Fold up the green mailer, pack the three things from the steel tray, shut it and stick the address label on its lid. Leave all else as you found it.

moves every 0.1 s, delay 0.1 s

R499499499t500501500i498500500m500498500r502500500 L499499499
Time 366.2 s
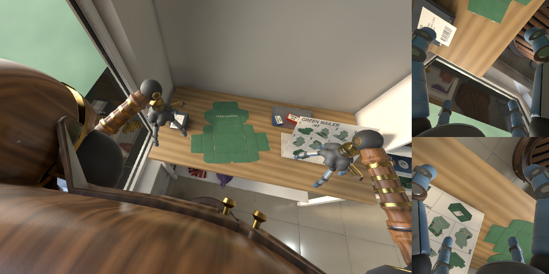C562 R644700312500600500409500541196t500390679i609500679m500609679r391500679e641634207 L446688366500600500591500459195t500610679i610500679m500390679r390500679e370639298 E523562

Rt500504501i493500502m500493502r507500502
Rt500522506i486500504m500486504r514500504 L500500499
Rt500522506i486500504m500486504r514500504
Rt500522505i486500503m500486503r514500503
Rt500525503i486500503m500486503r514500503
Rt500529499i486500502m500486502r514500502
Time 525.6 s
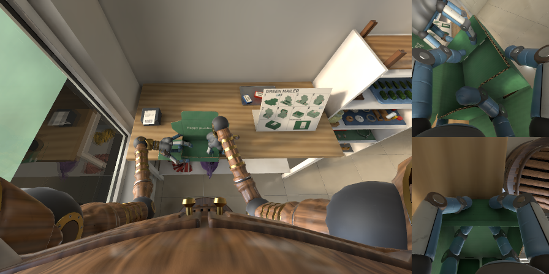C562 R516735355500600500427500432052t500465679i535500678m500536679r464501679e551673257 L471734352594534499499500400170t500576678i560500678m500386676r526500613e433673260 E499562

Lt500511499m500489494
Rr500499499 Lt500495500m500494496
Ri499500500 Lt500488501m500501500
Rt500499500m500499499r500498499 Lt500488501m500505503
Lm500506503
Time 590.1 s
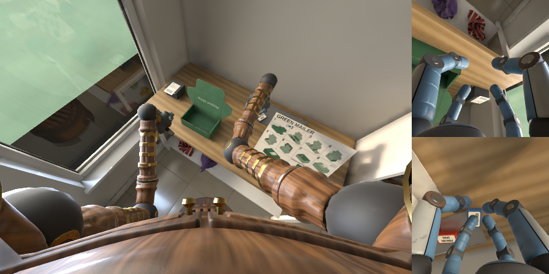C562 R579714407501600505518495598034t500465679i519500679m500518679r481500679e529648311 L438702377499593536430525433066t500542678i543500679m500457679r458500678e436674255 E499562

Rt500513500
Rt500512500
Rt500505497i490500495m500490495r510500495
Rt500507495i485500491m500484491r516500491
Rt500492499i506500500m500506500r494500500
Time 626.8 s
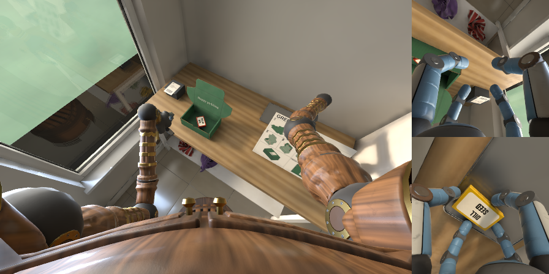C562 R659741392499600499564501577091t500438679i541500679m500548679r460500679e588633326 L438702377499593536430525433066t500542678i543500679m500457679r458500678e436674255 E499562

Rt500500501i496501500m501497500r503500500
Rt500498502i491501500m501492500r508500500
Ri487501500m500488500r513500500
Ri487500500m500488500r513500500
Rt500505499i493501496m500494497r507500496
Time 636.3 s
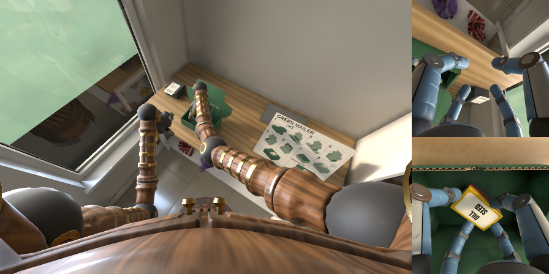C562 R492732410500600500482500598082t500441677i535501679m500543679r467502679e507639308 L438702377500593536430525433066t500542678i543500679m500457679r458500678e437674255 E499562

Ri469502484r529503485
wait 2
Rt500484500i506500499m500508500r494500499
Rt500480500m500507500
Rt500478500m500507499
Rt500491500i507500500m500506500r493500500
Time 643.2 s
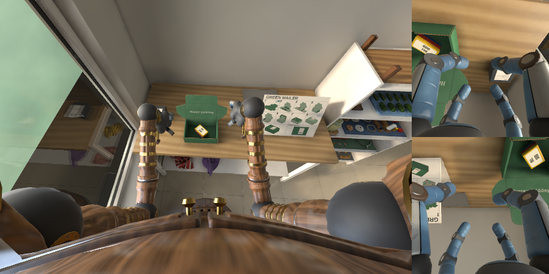C562 R546679378505587550435465568102t500428679i545500679m500550679r455501679e557673256 L439702378500593535430525433066t500542678i543500679m500457679r458500678e437674255 E499562

B502520483
B501512490
hold
hold
hold
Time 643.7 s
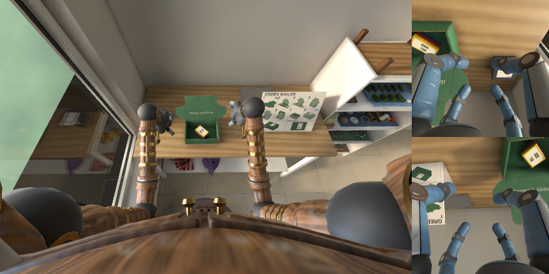C562 R546679378505587550435465568102t500428679i545500679m500550679r455501679e557673255 L439702378500593535430525433066t500542678i543500679m500457679r458500678e437674255 E499562

hold
hold
R499500500500499500500i499500500m500499500 L498500500500501500500m500501500
R500506508500492501500t500506500i493500500m500493500r506499500 L498501508501507498500t500495501i494500500m500505500r505500501
R502513517500485502500t500512500i488500500m500488500r512499500 L498503516502513496500t500490501i490500500r510500501
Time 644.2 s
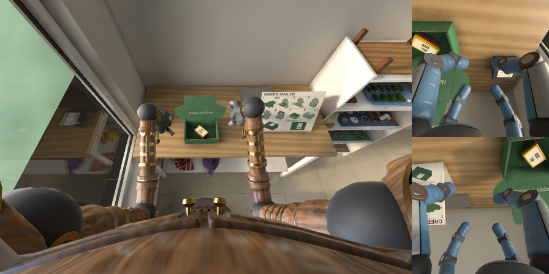C562 R546679378504587550435465567102t500428679i545500679m500550679r455501679e555673256 L438702378500593535430525433066t500542678i543500679m500457679r458500678e436674255 E499562

R502516521500482503500t500512500m500487500 L497505520502516496500t500495500i495500500m500505500r505500500
R502516521500482503500t500512500i494500500m500488500r505500500 L497505521502517496500t500495500i495500500m500505500r506500500
R502516521500482503500t500513500i497500500m500494500r503500500 L497504520502516496500i497500500m500505500
R501515520500482503500t500513500m500496500 L497503519503516496500t500497499i497500499m500503499r504500499
R501515520501483503500t500513500 L497503519503516496500t500493497i490500496m500509496r510500496
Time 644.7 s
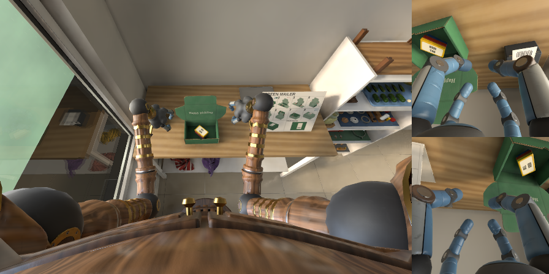C562 R546688389484587547419461543070t500445679i534500679m500534679r466500679e541671263 L437705389517592536416532457050t500534679i535500679m500464679r466500679e438672265 E499562

R502515520501483503500t500513500 L497504519502516496500t500500499i499500500m500502500r501500500
R502515521500482502500t500513500e482486538 L497504520502516496500t500502501r498500501
R503515522500482502500t500503499i495500498m500495498r505500498e486484541 L497504520502516496500
R502515521500483503500t500507496i487500494m500486494r514500494e494484540 L497504520502516496500t500501501
R502515521501483503500t500502499i499500499m500499499r501500499e500483540 L497504520502515496500
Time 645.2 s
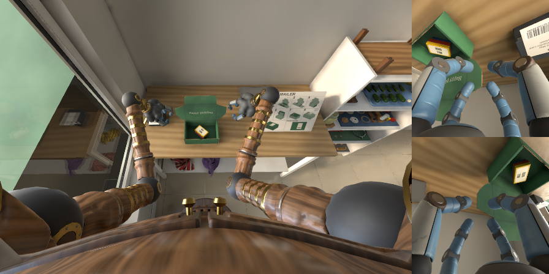C562 R547697401464585537411457513049t500464679i532500679m500532679r468500679e532664283 L437707400535588530410541487045t500533679i532500679m500468679r468500679e438668280 E499562

R502514521501483502500t500508498i496500498m500496498r504500498 L498504520502515496500
R502514520500483502500t500509498i493500497m500493497r507500497 L498504520503516496500
R502515520500483502500t500510497i489500495m500489495r511500495 L497504520503516497500
R502515521501483502500t500496502i508500503m500508503r492500503 L498503520502516497500
R502515522500483502500 L498503520502516496500
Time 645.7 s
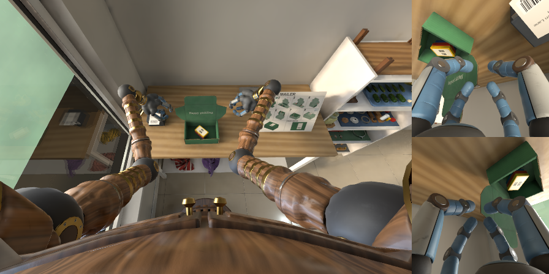C562 R547706413448583522414451482026t500474675i520500674m500520674r480500673e536654304 L436710412551584520414548517046t500533679i532500679m500467679r468500679e435660299 E499562

R502514520500484502500 L497503519502514497500
R502507511501490501500 L498501511501508498500
Rt500500501r498500501
L500497496501500501500
hold
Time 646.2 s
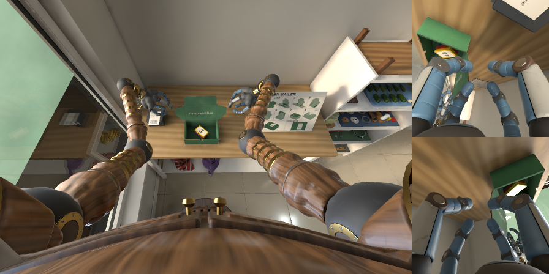C562 R547712420442581509423448463046t500467678i532500678m500532678r468500678e545645317 L435712418559580510422552534046t500533679i532500679m500467679r467500679e429651311 E499562

hold
hold
R500501501 L501501502
R499501501 L502500502
hold
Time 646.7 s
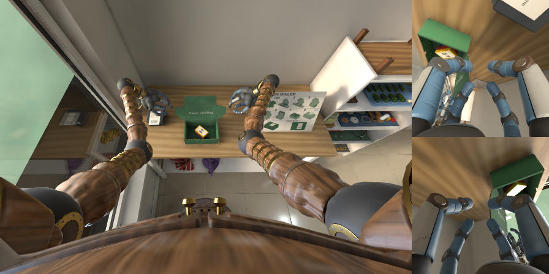C562 R547712421442581510422449463045t500468679i532500678m500532678r467500679e545645319 L435712419558581511422551535046t500533679i532500679m500467679r467500679e430651313 E499562

hold
hold
hold
R488499497t500505499i497500500m500496500r504500500 L513499498t500495500i496500500m500504500r504500500
R476499496t500505499i496500500r505500500 L525499498i495500500m500505500r505500500
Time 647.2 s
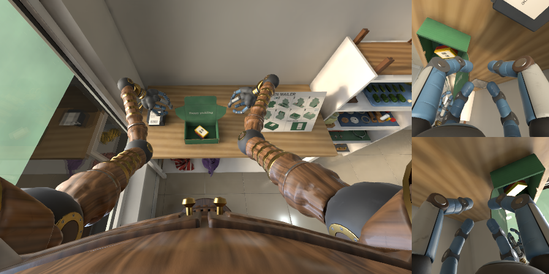C562 R547712421442581510422449463045t500468679i532500678m500532678r467500679e545645319 L436712419558581511422551535046t500533679i532500679m500467679r467500679e430651313 E499562

R472499496t500505500m500496500e485500497 L530499498t500495500m500505500r505500500
R472498495500501501500t500504500i496500500m500496500r505500500e485499498 L530498498t500495500i495500500m500505500r505500500
R472498495t500504501i496500501m500497501r505500500 L530499497t500498499i497500499m500503499r503500499
R475499494499501500500t500503500i496500500m500496500 L527498497499499500500t500491496i487500494m500513494r513500494
R484496490496506499500i497500499m500497499r503500499 L517496492496494501500t500485492i478500488m500522488r522500488
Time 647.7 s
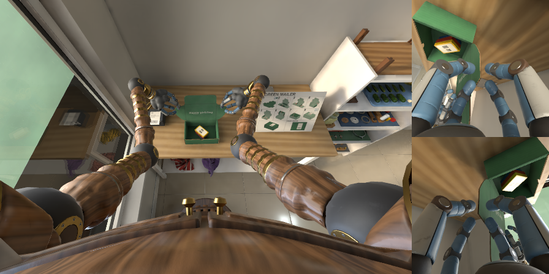C562 R532712419442581510422449464032t500475679i527500679m500527679r474500679e536647314 L451712418558581511421551535032t500525679i526500679m500474679r474500679e436654309 E499562

R494494486494511498500t500506497i492500496m500492496r508500496 L507495487494489502500t500487494i482500491m500518491r519500491
R499495487494513498500t500501500i499500500m500499500r501500500 L503495487494486501500t500492496i491500495m499512494r510500495
R498497490494514499500r499500501 L503496490494486501500t500496498i499500500m497506497r501500500
R498498492494515499500t500499501m499502502 L503497493494486501500t500498500i502500502m497502500r498500502e509504493
R497499493494514499500 L504498494494485500500r497500502
